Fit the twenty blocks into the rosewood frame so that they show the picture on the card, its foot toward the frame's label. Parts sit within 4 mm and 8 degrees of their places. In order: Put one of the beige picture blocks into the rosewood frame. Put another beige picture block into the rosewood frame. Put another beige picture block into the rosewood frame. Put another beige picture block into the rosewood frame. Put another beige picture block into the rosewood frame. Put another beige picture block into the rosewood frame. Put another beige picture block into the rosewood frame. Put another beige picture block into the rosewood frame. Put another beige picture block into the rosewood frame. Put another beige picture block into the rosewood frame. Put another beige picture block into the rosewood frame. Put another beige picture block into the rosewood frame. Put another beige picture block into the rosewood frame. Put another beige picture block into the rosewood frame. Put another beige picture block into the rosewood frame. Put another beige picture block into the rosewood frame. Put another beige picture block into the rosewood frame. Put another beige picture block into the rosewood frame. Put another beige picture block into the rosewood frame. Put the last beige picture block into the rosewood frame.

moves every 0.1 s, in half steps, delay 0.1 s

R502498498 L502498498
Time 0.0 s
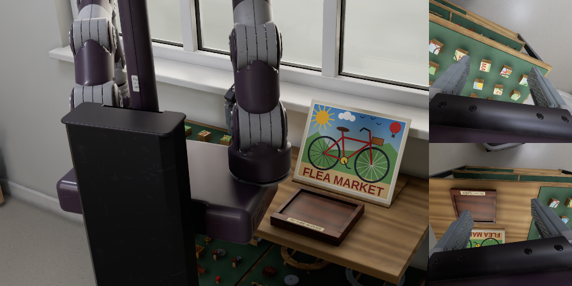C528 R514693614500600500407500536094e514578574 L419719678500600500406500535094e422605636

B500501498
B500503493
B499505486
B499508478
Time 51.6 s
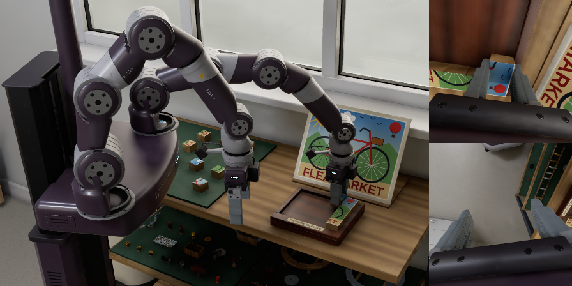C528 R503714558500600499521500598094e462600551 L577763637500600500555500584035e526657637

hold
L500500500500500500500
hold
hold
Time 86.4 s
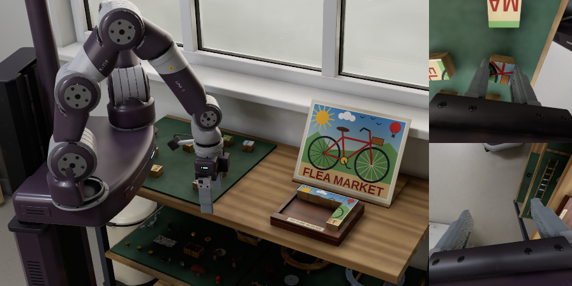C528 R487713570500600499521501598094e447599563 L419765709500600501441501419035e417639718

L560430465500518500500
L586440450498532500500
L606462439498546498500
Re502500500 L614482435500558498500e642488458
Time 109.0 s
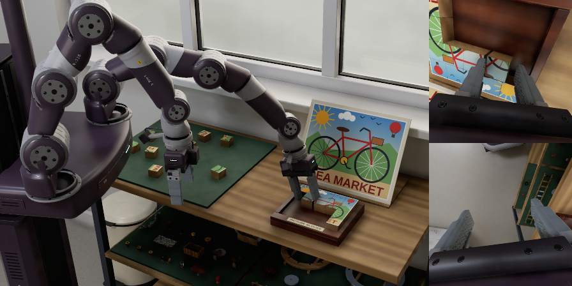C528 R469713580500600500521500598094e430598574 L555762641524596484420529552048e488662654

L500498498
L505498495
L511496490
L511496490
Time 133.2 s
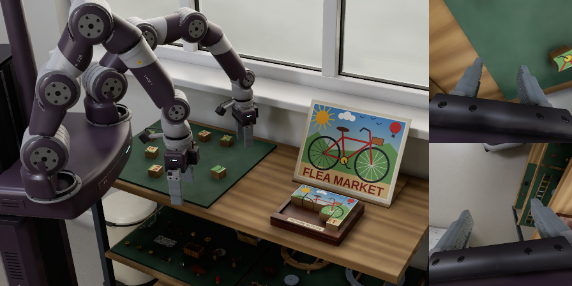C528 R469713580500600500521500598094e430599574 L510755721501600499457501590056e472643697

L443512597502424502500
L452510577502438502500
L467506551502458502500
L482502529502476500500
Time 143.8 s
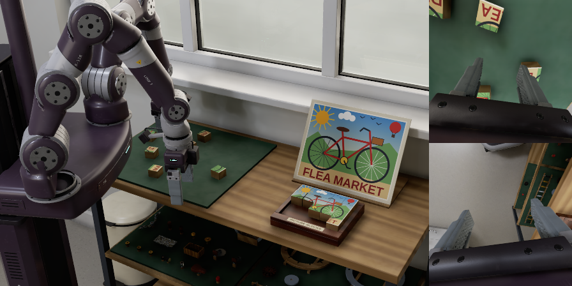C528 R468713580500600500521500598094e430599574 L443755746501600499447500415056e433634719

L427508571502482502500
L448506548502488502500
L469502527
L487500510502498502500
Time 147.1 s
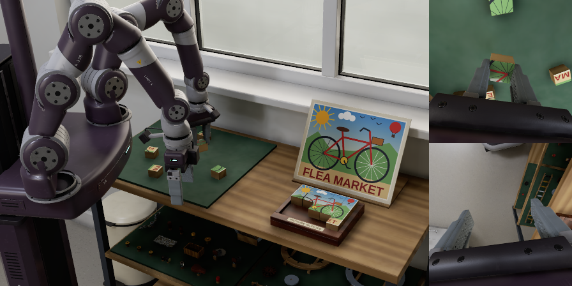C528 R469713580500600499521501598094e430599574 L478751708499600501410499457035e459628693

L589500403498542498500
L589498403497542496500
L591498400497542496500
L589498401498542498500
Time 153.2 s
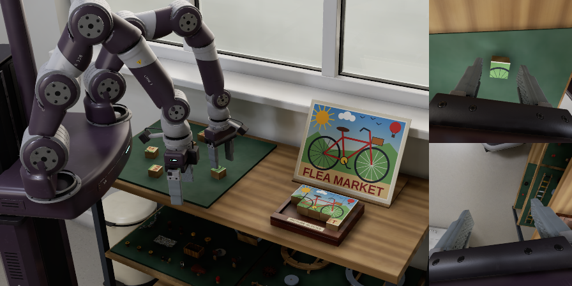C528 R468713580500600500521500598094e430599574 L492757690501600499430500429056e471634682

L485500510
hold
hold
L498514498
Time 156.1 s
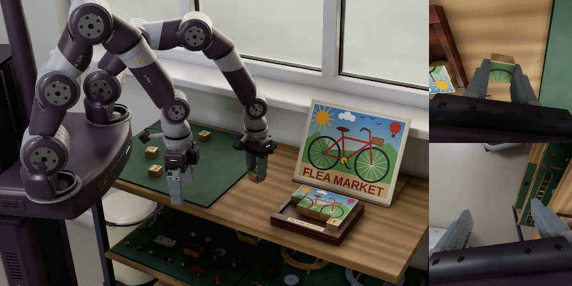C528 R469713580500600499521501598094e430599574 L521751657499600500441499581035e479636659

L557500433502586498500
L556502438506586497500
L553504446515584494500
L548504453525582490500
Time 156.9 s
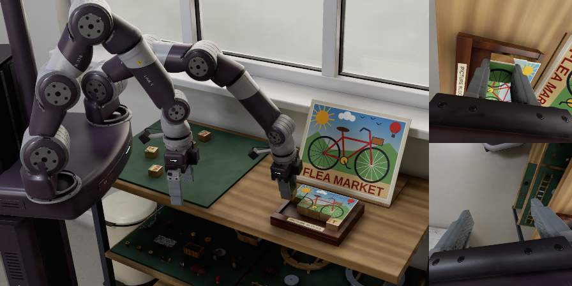C528 R468713580500600500521500598094e429598574 L541752636514597521548475584035e484649639

L504498497
hold
hold
hold
L500508500
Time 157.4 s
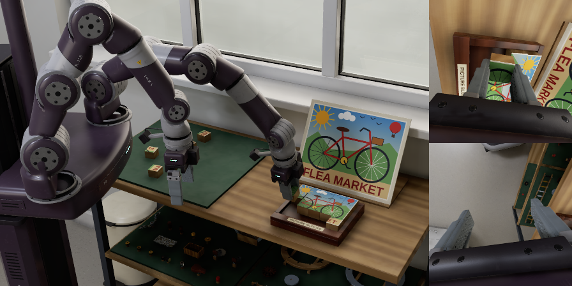C528 R469713580500600500521500598094e429598574 L542753635516596525552471580035e484651637

L502518500
L502522500
L504520499
L502516500
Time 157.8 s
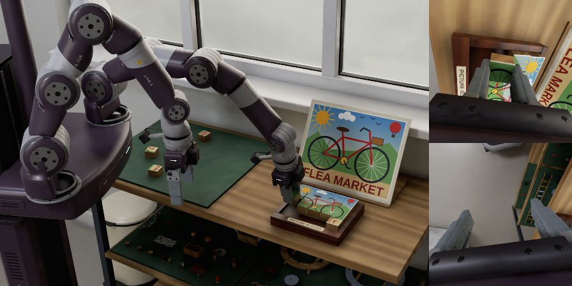C528 R469713580500600500521500598094e429598574 L543756635516596525552471580035e485654637

L500512500
L498514500
L498516500
L498512500
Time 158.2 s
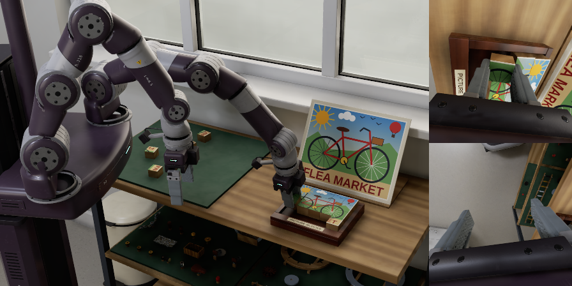C528 R468713580500600500521500598094e429598574 L543760635516596525552471580035e486658637

L498506500500500500513
hold
hold
hold
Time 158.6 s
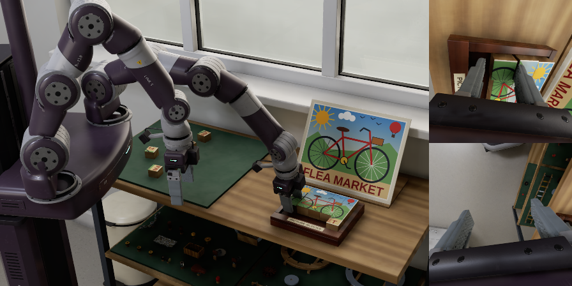C528 R469713580500600500521500598094e429598574 L543762635516596525552471580048e486659637

hold
L503498508
L508496513
L508496513
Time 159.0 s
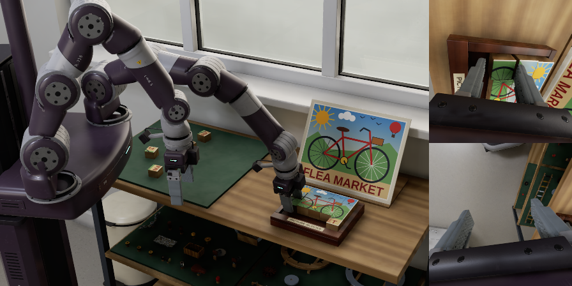C528 R468713580500600500521500598094e429598574 L544762636516596525552471580048e486660637

L503498510
L501498506
hold
hold
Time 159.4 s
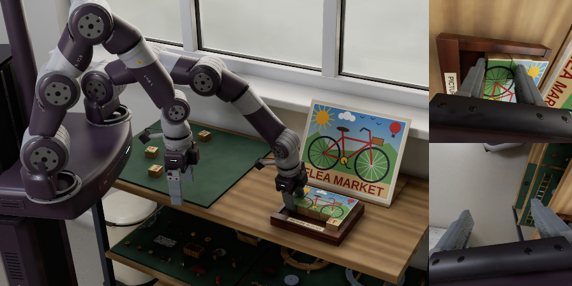C528 R468713580500600500521500598094e429598574 L545762638516596524552471580048e487660638

L495486497
L492472497
L489462506496494501500
L482460519488486502508
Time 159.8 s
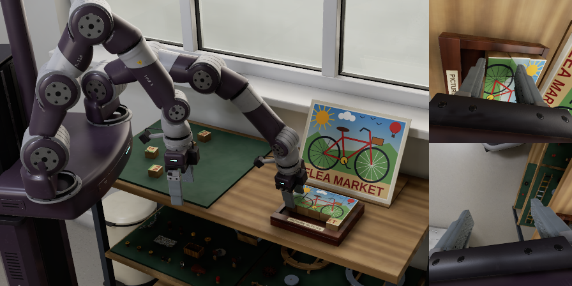C528 R469714580500600500521500598094e429598574 L545759638516596525552471580048e486657638

L469474541479474507500
L456490563473458510500
L445498584471442510500
L435500600473430510500
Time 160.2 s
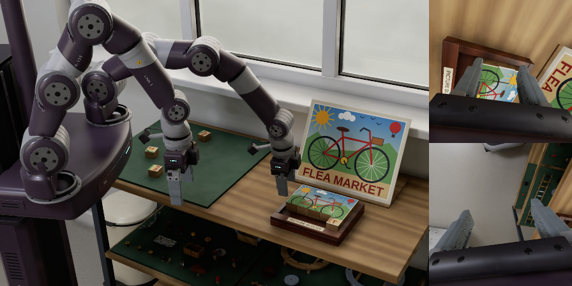C528 R468714580500600500521500598094e429598574 L539754646508599513535485592056e485648647

L432498608481420507500
L431498611490414503500
L431498613496412503500
L431498615500412502500
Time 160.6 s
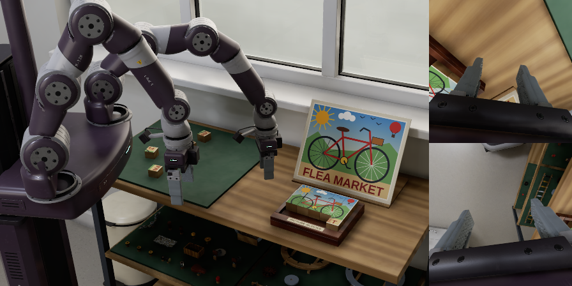C528 R469713580500600500521500598094e429598574 L525754669501600500479500598056e482641666

L431498615502412502500
L433498614502412502500
L433498614502412502500
L433498614502414502500
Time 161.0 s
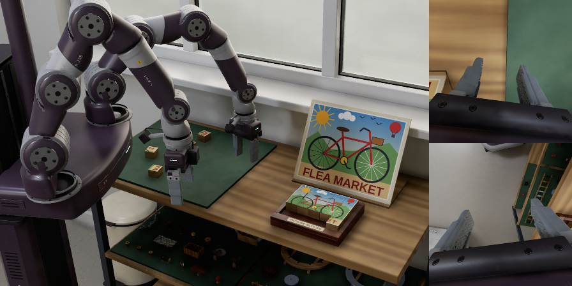C528 R469713580500600500521500598094e430599574 L511754695500600499422501563056e476637683

L433498614502414502500
L433498614502414502500
L434502616502412502500
L433504614502414502500
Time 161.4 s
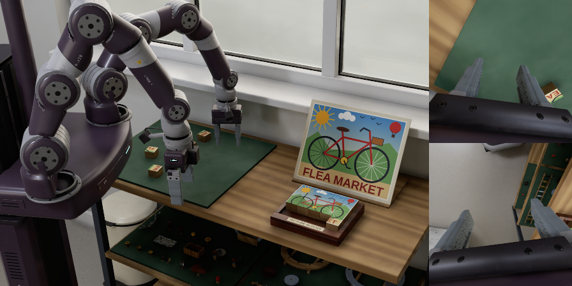C528 R469713580500600500521500598094e430599574 L497754720500600499400500503056e467637699

L435508612502418502500
L438512608502426502500
L447512594504440499500
L456510575504454499500
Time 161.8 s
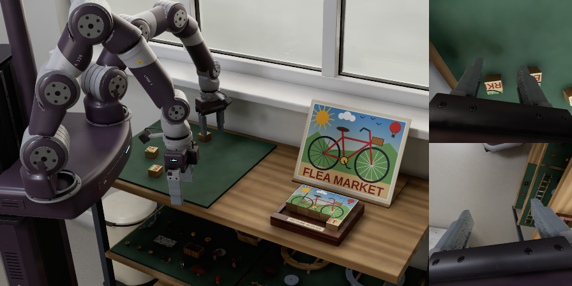C528 R468713580500600500521500598094e430599574 L483756744500600498417499444056e457642714

L470504549502470502500
L484502527502484502500
hold
L498498502502498500500
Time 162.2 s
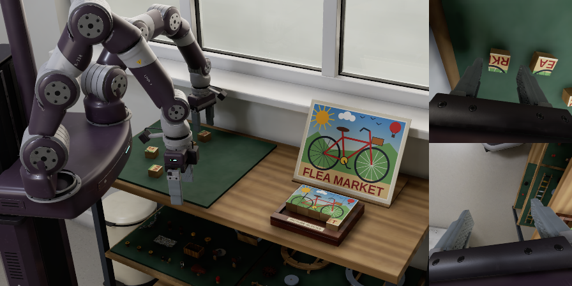C528 R468713580500600500521500598094e430599574 L476758756500600499433499426056e452646720

hold
L498498498
L498500498
L498514498
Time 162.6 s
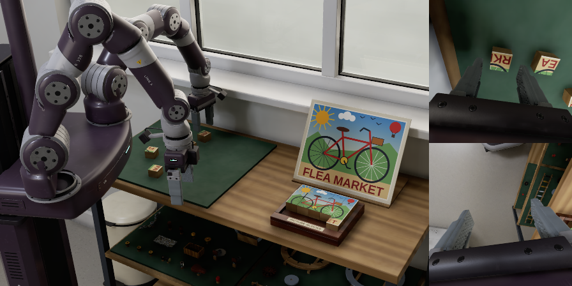C528 R468713580500600499521501598094e430599574 L476758757500600500434500425056e452646720

L500528500
L500534500500498500500
L500534500500498500494
L500520500
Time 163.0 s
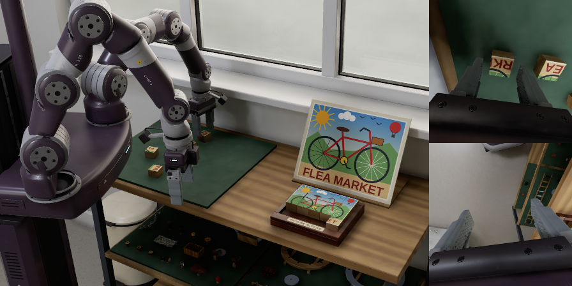C528 R468713580500600499521500598094e430599574 L476763757500600500434499425056e453651721

L498506498502500500479
hold
hold
hold
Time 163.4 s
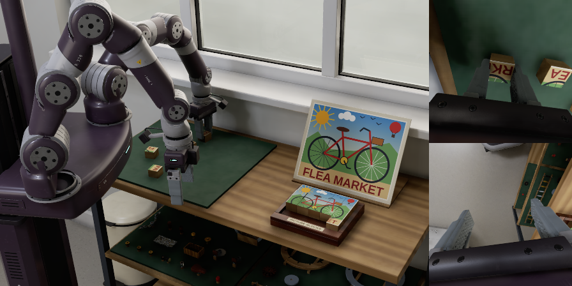C528 R468713580500600499521500598094e430599574 L477766757500600500434500424035e453653721

L500496498500500500492
L499486496
L503470492500502500500
L513444476500506500500
L524428454500508500500
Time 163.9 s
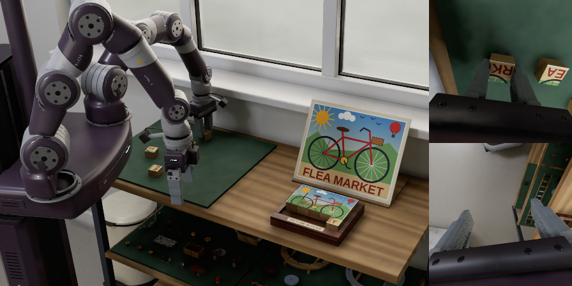C528 R469713580500600499521501598094e430599574 L477764756500600500434500425035e454650721

L538438428498514500500
L551460406498520500500
L560480395498526500500
L563494388498532500500
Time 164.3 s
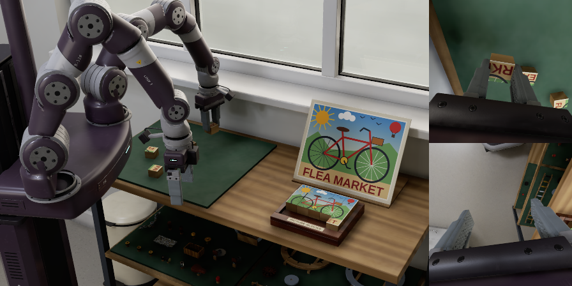C528 R468713580500600499521501598094e430599574 L486751742500600501426501432035e458638710

L565498386498536498500
L562498384498536498500
L564498384498538498500
L564498384498538498500
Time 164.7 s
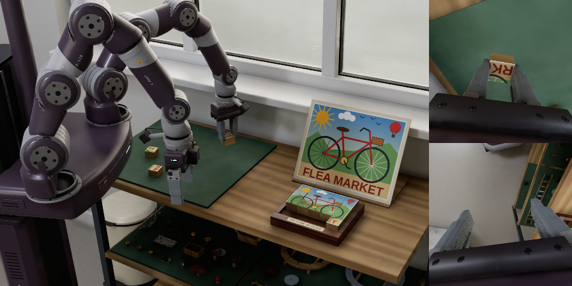C528 R469713580500600499521501598094e430599574 L500751717499600501412500453035e468635696

L566498384498538500500
L566498384498538500500
L564498384498538498500
L565498386498538498500
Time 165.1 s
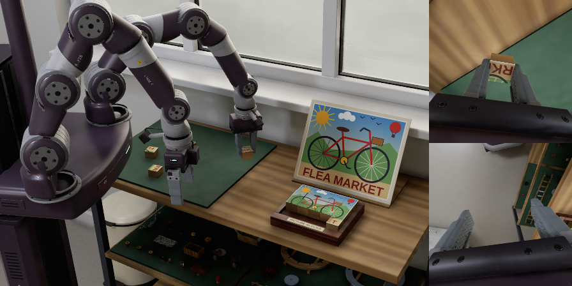C528 R469713580500600499521501598094e430599574 L514751692499600501402499480035e477636680

L566498384498536498500
L566500384498536498500
L566500384498538498500
L566498384498538498500
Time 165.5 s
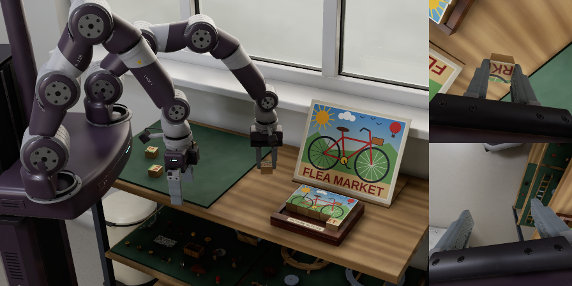C528 R469713580500600499521501598094e429598574 L529751667499600501400499508035e483641664

L567500386497538494500
L568502383495536491500
L570504381490534483500
L569504385486530476500
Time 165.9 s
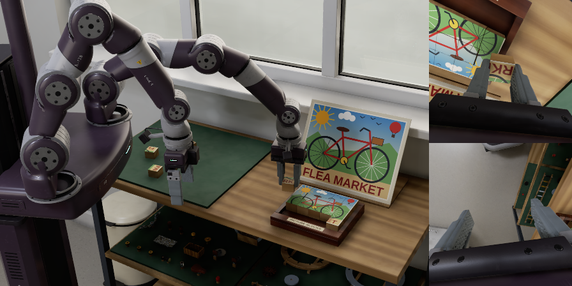C528 R469713580500600499521501598094e429598574 L544751642502600499407502536035e488651650

L562504398484522470500
L552502414484516470500
L534500443489512479500
L520500469494506487500
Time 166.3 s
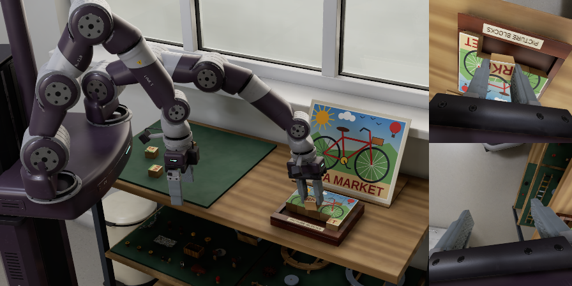C528 R469713580500600500521500598094e429598574 L557752619519597488417523550035e488659641

L508500487
hold
hold
hold
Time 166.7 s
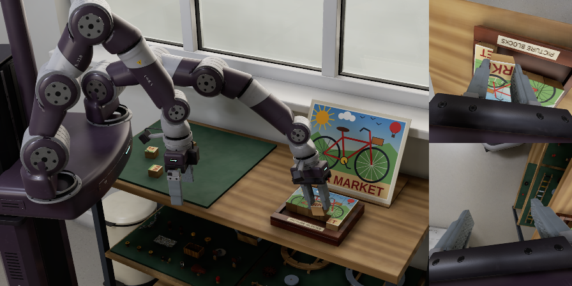C528 R469713580500600500521500598094e429598574 L560753615525596485419529552035e488661640

L496508499500502500500
L496520499
L500522502
L503520504
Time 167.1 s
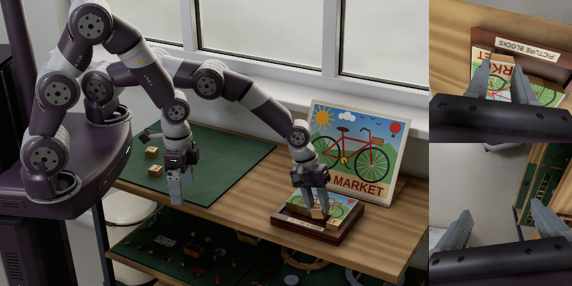C528 R468713580500600500521500598094e429598574 L560756615524596485420529552035e489663640

L500516502
L498512500
L498512500
L498514500
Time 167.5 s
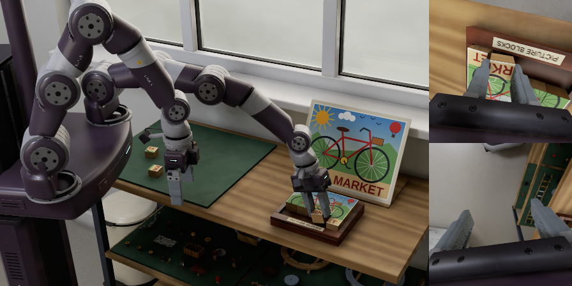C528 R469713580500600500521500598094e429598574 L560760615524596484420529552035e489667640

L498512500
L498506500500500498513
L498502500
hold
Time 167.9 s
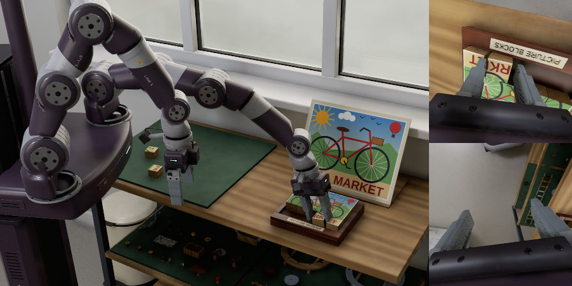C528 R469714580500600500521500598094e429598574 L560762615525596484420529552048e489670640

hold
L500498500
L505496495
L511494492
L511496492
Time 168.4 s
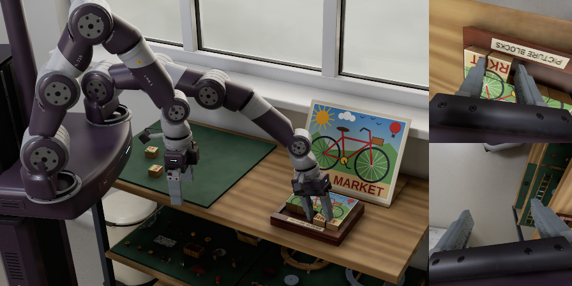C528 R468713580500600500521500598094e429598574 L561762615525596484420529552048e489671640

L507500493
hold
hold
hold
